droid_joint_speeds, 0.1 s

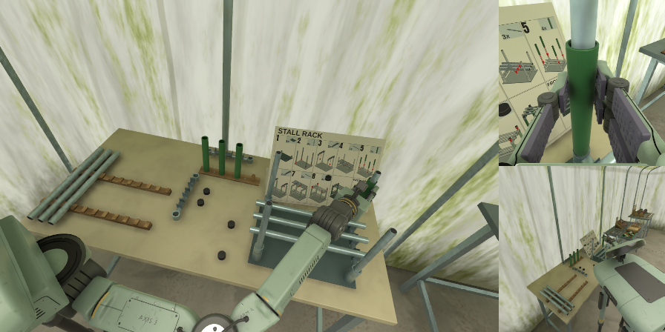R joints 70 91 -75 70 -106 27 11, 967 -388 223, 98 -10 -20, -10 -100 1, 25. Torso joints 569. Base. Camera 313 -408 781, 57 44 -70, 67 -74 9

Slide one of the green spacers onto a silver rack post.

[-0.03, -0.05, -0.02, -0.05, -0.01, -0.04, -0.04, 1.00, 0.000, 0.000, 0.000, 0.00]
